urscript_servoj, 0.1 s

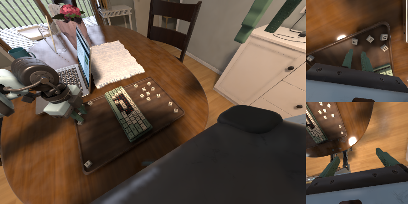R joints 47 127 19 115 -42 99 -149, 330 -373 346, 0 0 -100, 0 -100 0, 110. L joints 134 27 -105 94 -81 79 -58, 545 121 57, 0 0 -100, 85 -53 0, 25. Torso joints 301. Base. Camera 211 -36 429, 53 -29 -79, -48 -88 0
servoj([0.8120, 2.2238, 0.3244, 2.0043, -0.7384, 1.7347, -2.5988]) # right
rq_move(0) # right
servoj([2.3408, 0.4799, -1.8354, 1.6322, -1.4193, 1.3821, -1.0083]) # left
rq_move(196) # left
set_torso([0.301])
set_base([0.000, 0.000, 0.0000])

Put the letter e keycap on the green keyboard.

servoj([0.8118, 2.2225, 0.3228, 2.0057, -0.7403, 1.7342, -2.5989]) # right
servoj([2.3353, 0.5304, -1.8522, 1.6643, -1.4355, 1.3664, -0.9041]) # left
set_base([0.000, 0.000, -0.0001])
